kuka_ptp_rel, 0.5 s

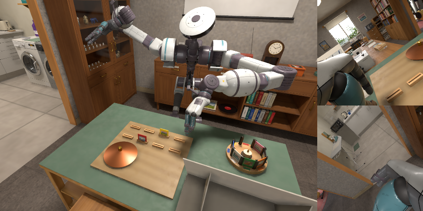R joints 79 119 -11 132 -109 99 1, 489 -608 462, 86 -35 -37, -49 -78 -40, 119, tips 21 -14 152, 30 130 154, 6 130 155. L joints 127 40 -90 111 41 -60 67, 834 16 118, 31 -9 -94, -90 29 -33, 6, tips 21 -40 153, 23 -77 155, 9 -54 93. Torso joints 278. Base. Camera 1464 -15 648, -83 -16 -53, -19 98 0

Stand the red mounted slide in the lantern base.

R: PTP_REL {A1 0.15, A2 0.08, A3 0.17, A4 -0.13, A5 0.17, A6 0.04, A7 -0.19}
L: PTP_REL {A1 0.85, A2 -17.10, A3 1.29, A4 -10.92, A5 3.86, A6 -12.93, A7 9.76}
L: GRIP(5.5)
SET_torso({t1 -2.0})
